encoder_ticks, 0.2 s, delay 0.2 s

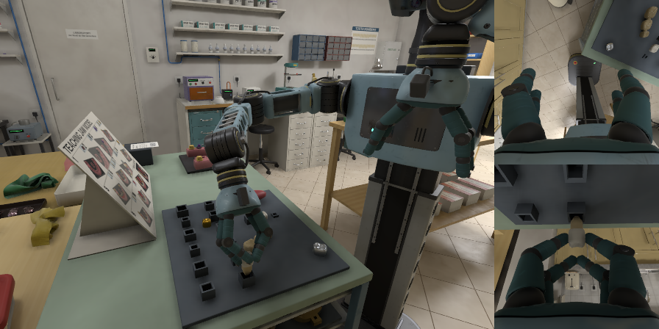R joints 82 36 -88 77 -77 54 57, 605 -70 82, 22 56 -80, -93 37 0, 18, tips 19 -17 131, 19 18 131, -19 7 128, -19 -7 127. L joints 98 34 -66 106 -74 115 -13, 398 106 280, 0 0 -100, 0 -100 0, 112, tips 19 66 131, 19 -66 131, -19 -66 131, -19 66 131. Torso joints 710. Base. Camera 868 197 418, -64 -67 -37, -72 69 0
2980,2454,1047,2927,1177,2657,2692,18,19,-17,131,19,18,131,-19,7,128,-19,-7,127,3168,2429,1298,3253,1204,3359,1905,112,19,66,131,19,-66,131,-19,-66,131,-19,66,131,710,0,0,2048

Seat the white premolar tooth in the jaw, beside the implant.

3035,2550,1072,3028,1192,2716,2734,3,19,-9,128,19,5,127,-19,5,127,-19,-5,127,3168,2429,1298,3253,1204,3359,1906,112,19,66,131,19,-66,131,-19,-66,131,-19,66,131,710,0,0,2048
